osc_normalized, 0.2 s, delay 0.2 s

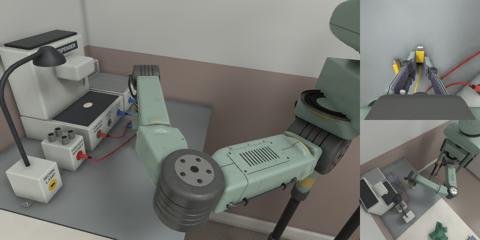R 650 -124 18, 0 -1 -100, 97 25 0, 17. Base. Camera 528 458 503, 3 -85 -53, -99 -8 8

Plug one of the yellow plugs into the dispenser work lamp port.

[0.036, -0.035, 0.118, -0.052, -0.144, -0.015, 0.85, 0.000, 0.000, 0.000]
